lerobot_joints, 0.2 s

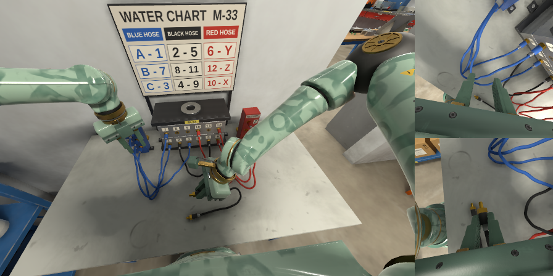R joints 111 21 -132 129 71 -29 32, 306 -5 125, -4 48 -87, 100 7 0, 14. L joints 118 42 -119 108 131 -83 115, 448 192 219, -4 -8 -100, 56 -83 5, 32. Torso joints 365. Base. Camera 135 -10 580, 66 -8 -75, -12 -99 0
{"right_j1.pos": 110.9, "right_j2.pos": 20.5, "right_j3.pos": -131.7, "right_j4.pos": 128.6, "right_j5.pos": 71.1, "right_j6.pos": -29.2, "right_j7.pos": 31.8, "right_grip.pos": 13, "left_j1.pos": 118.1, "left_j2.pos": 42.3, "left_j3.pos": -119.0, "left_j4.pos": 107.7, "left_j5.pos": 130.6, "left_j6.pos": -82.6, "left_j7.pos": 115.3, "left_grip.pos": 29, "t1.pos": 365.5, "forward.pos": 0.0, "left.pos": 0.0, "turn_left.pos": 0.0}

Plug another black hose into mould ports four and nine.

{"right_j1.pos": 124.9, "right_j2.pos": 25.5, "right_j3.pos": -130.4, "right_j4.pos": 134.6, "right_j5.pos": 86.8, "right_j6.pos": -36.8, "right_j7.pos": 41.1, "right_grip.pos": 0, "left_j1.pos": 114.2, "left_j2.pos": 43.9, "left_j3.pos": -117.9, "left_j4.pos": 108.8, "left_j5.pos": 133.0, "left_j6.pos": -78.2, "left_j7.pos": 116.3, "left_grip.pos": 29, "t1.pos": 364.3, "forward.pos": 0.0, "left.pos": 0.0, "turn_left.pos": 0.0}
